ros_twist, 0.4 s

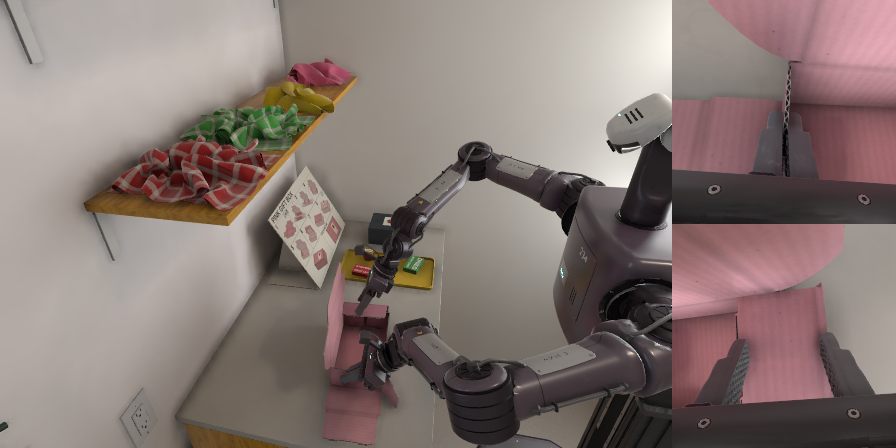R 607 -114 88, 46 22 -86, 7 -97 -22, 56. L 606 102 41, 75 2 -66, 3 -100 0, 2. Base. Camera 433 752 911, 22 -82 -53, -97 -23 -5

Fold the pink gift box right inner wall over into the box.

right_twist: {linear: {x: -0.003, y: -0.007, z: -0.023}, angular: {x: 0.60, y: 0.49, z: 0.17}}
right_gripper: {position: 0.056}
left_twist: {linear: {x: -0.002, y: 0.000, z: 0.000}, angular: {x: 0.01, y: 0.00, z: 0.01}}
left_gripper: {position: 0.000}
cmd_vel: {linear: {x: 0.000, y: 0.000}, angular: {z: 0.000}}
